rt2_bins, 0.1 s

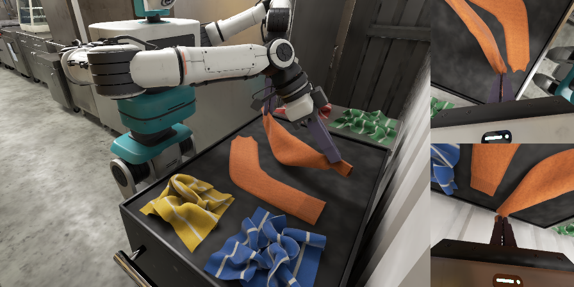R 670 -18 1073, 59 18 -79, -29 96 0, 3. L 433 122 1068, 4 -6 -100, -84 -54 0, 4. Base. Camera 732 -537 1382, -52 67 -53, 79 62 0

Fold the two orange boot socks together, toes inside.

0 125 120 129 128 128 128 250 125 120 128 128 128 128 255 128 128 128
